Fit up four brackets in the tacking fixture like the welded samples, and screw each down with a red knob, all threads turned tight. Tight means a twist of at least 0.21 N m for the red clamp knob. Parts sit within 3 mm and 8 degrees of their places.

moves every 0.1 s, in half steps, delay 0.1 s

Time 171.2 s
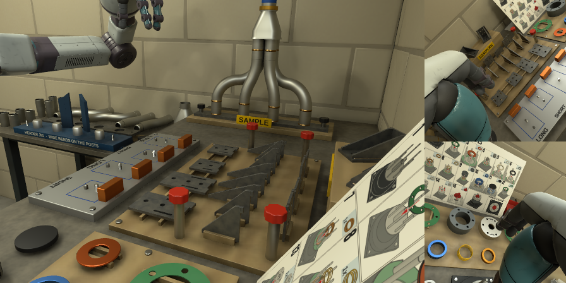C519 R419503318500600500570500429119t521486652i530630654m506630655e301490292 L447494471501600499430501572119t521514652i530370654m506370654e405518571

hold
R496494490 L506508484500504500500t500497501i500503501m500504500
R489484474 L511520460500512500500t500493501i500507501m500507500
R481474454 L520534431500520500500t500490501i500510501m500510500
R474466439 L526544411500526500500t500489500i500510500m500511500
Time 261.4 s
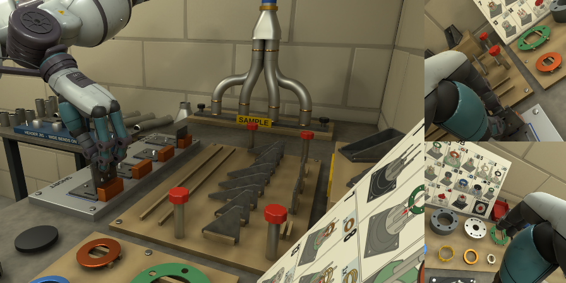C519 R412494305500600500570500429119t521486652i530630654m506630655e293483284 L449556379516599500411514543000t522452653i530433654m505434654e448463494

L499506498
L499502498498500501500
L500500500495500503500
L503502505489500505500
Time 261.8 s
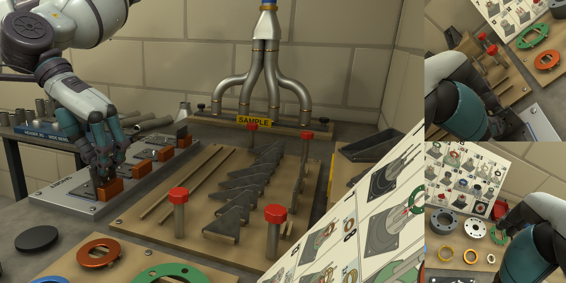C519 R412494305500600500570500429119t521486652i530630654m506630655e293483284 L449557379517599501411515543000t522452653i530433654m505434654e449463491

L503504510489500505500
L503506510490500503500
L500504504
hold
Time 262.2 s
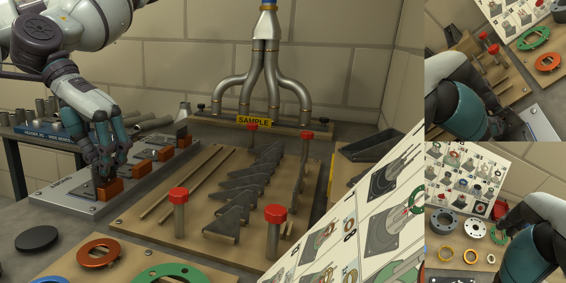C519 R412494305500600500570500429119t521486652i530630654m506630655e293483284 L449558380514599495411515542000t522452653i530433654m505434654e449467497

L500502500
hold
Lt501483494i500511496m501506497
Lt500494498i500504499m500502499
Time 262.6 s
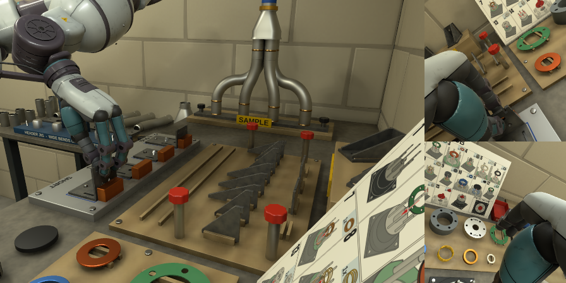C519 R412494305500600500570500429119t521486652i530630654m506630655e293483284 L449558380514599494411515542000t522452653i530433654m505434654e449467498

Lt500501500i499500500m500499500
Li499500500
Lt500501500i500499500m500499500
Lm500499500
L500502500t500503500i500497499m500497500
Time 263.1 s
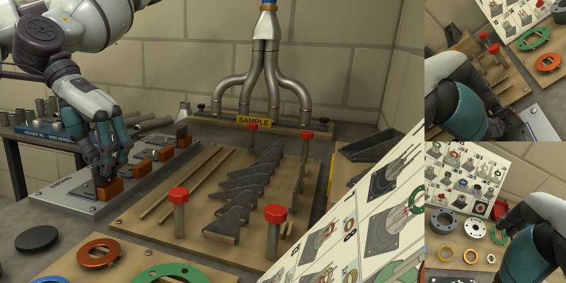C519 R412494305500600500570500429119t521486652i530630654m506630655e293483284 L449558380514599494410515542002t521454653i529431655m505432655e449467498

Lt500506500i500493499m500493500
Lt500506500
Lt500503500i500496500
L500496500i500499501
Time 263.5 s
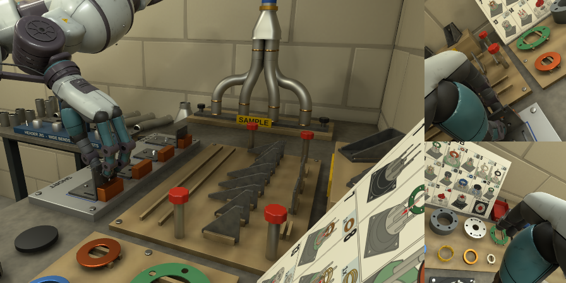C519 R412494305500600500570500429119t521486652i530630654m506630655e293483284 L449558380514599494411515542013t521459653i529426654m505426655e449467498

L502472499
L509446499m501500500
L535438495
L566452493500498500500
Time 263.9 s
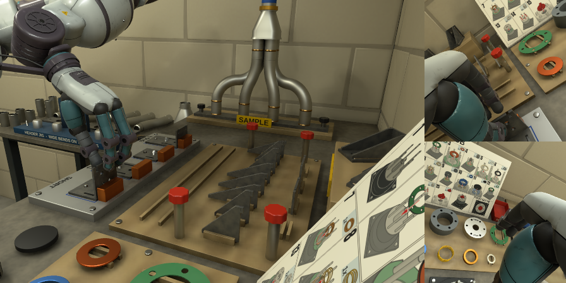C519 R412494305500600500570500429119t521486652i530630654m506630655e293483284 L450553380514599494411515542015t521460653i529424655m505425655e448465500

L597478490
L610500489e505522511
L615512489
L615514489499498498500
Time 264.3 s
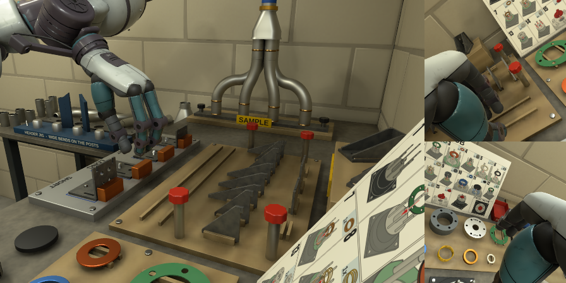C519 R412494305500600500570500429119t521486652i530630654m506630655e293483284 L467547378514599494410515541015t521460653i529424655m506425655e447466503

L615510489
L613512490
L615512489497498499500
L615514489
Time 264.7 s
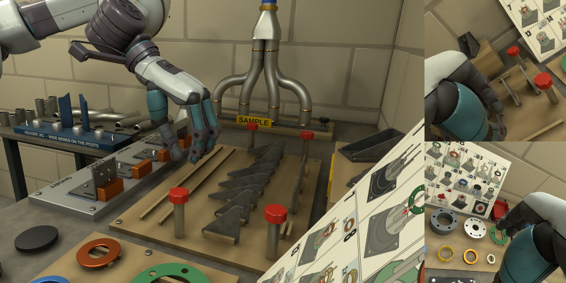C519 R412494305500600500570500429119t521486652i530630654m506630655e293483284 L490549376514599495410515540015t521460653i529424655m506425655e449468501

L615512489
L615512489
L615512489498498497500
L612514488e515522456
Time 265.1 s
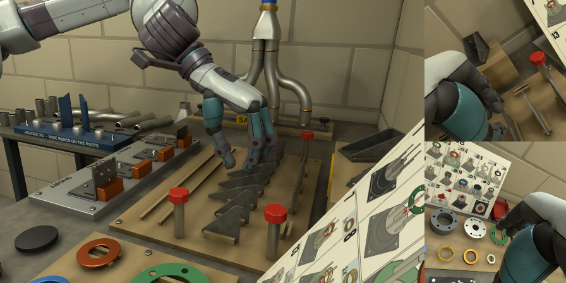C519 R412494305500600500570500429119t521486652i530630654m506630655e293483284 L517552373513599494409515540015t521460653i529424655m506425655e451470492

L599524489
L579538492
L546546495
L518542499
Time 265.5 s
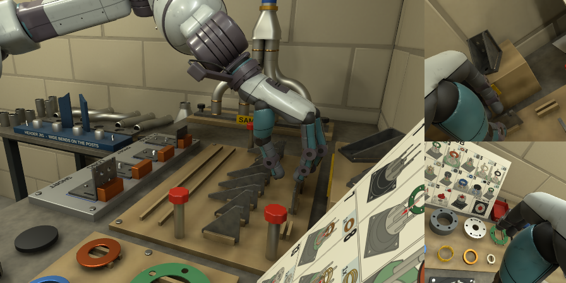C519 R412494305500600500570500429119t521486652i530630654m506630655e293483284 L534556371514599494409515539015t521460653i529424655m506425655e454474486

L499526498
hold
L499504498
hold
